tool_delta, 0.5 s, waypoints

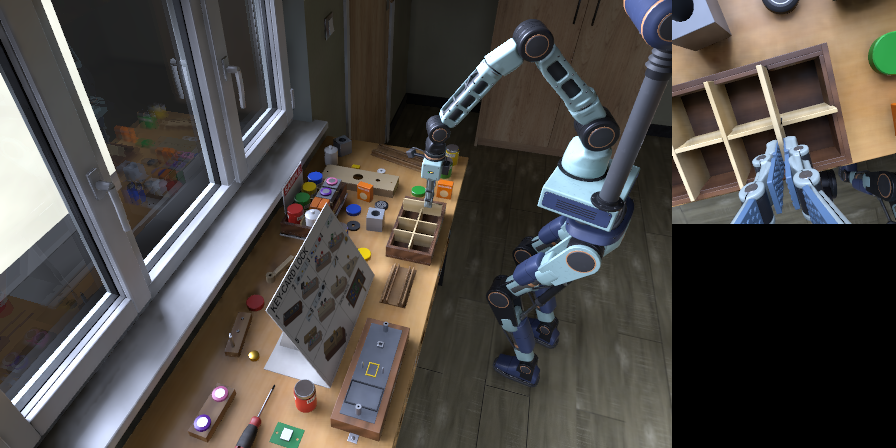R 281 1113 1372, -1 100 0, 32 1 95, 4. Base. Camera 1214, -2 66 75, 100 3 0

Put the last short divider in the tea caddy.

R503500508500500500496 B500500500
